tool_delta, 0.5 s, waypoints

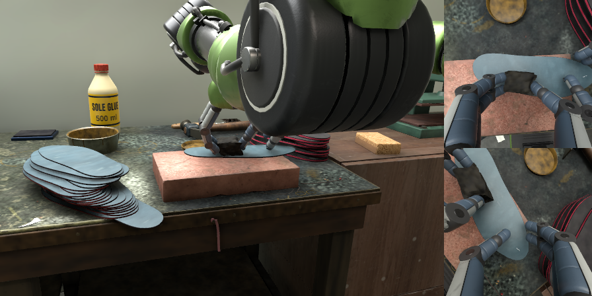R 111 195 709, -35 90 25, 19 -19 96, 24, tips 0 -21 146, 12 20 147, -12 20 147. L 16 193 658, -5 94 34, 99 0 15, 37, tips 0 28 146, 12 -26 147, -12 -26 147. Camera 259, 1 30 96, 100 -2 0

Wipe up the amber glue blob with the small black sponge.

R498499503500500500504t500495501i500500500m500500500 L505474494500500500497t500498500i500501500m500502500
